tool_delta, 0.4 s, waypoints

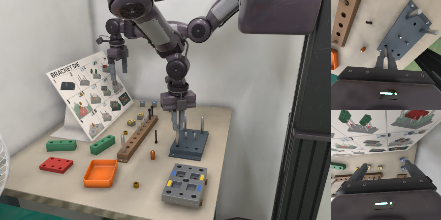R -211 343 1215, 0 100 0, 28 0 96, 110. L 38 429 856, 0 100 0, 97 0 24, 11. Camera 531, 0 39 92, 100 1 0

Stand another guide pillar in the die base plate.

R500500500500500500500 L500500506500500500489
